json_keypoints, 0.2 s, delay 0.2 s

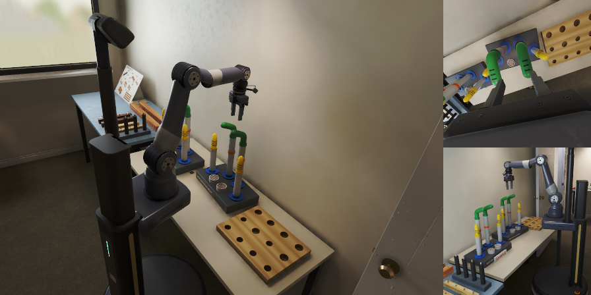R 526 -53 504, -1 0 -100, -34 -94 0, 56. Base. Camera -616 -822 1085, 70 52 -49, 63 -77 8
{"arm": {"points": [527.1, -52.5, 624.1, 539.2, -17.0, 503.9, 513.3, -88.3, 504.2]}, "base": [0.0, 0.0, 0.000]}

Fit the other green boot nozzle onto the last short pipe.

{"done": true}
